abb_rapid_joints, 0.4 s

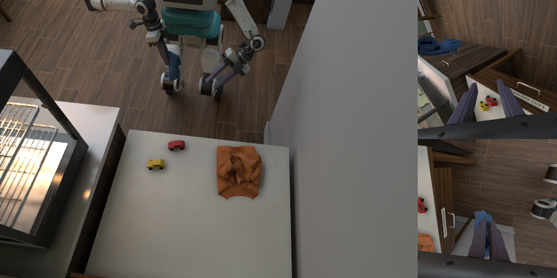R joints 101 22 -79 92 -82 88 -20, 481 -7 912, 14 25 -96, -99 0 -14, 8. L joints 132 -12 141 97 88 82 -55, 549 208 878, 35 -66 -67, -7 69 -72, 44. Torso joints 195. Base. Camera 1375 299 1829, -49 -6 -87, -15 99 1
T_ROB_R: MoveAbsJ [101.0,22.2,-79.1,91.5,-81.9,88.3,-19.7], vmax, fine, tool0;
T_ROB_R: g_MoveTo 8.2;
T_ROB_L: MoveAbsJ [131.5,-11.7,141.2,96.9,88.2,81.6,-55.2], vmax, fine, tool0;
T_ROB_L: g_MoveTo 43.9;
Set_torso [194.8];
Set_base [0.0,0.0,0.0];

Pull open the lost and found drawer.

T_ROB_R: MoveAbsJ [101.1,21.8,-79.1,91.0,-81.9,88.5,-19.8], vmax, fine, tool0;
T_ROB_R: g_MoveTo 4.7;
T_ROB_L: MoveAbsJ [131.5,-11.4,141.0,96.9,88.1,81.8,-55.4], vmax, fine, tool0;
Set_base [1.9,0.4,0.2];
